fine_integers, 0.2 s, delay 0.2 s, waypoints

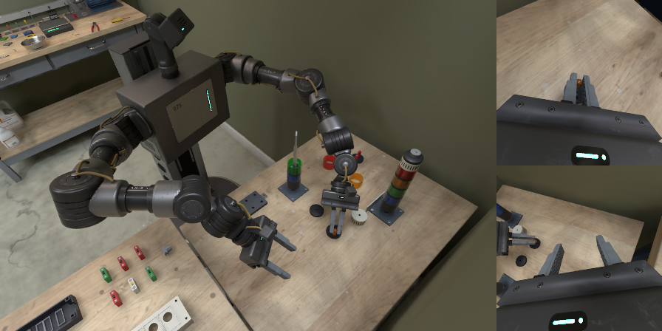R 722 -243 188, 68 28 -68, 38 -93 0, 62. L 748 -11 43, 31 -66 -68, -91 -42 0, 11. Base. Camera 880 -498 862, -48 48 -73, 76 64 -8
72181,-24333,18788,-26945,-5299,-11699,6199,74806,-1052,4266,21444,-13644,9317,1071,0,0,0

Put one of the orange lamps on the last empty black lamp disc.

72173,-24351,18800,-26827,-5315,-11702,6199,74837,-1029,3744,21451,-13638,9333,0,49,0,14
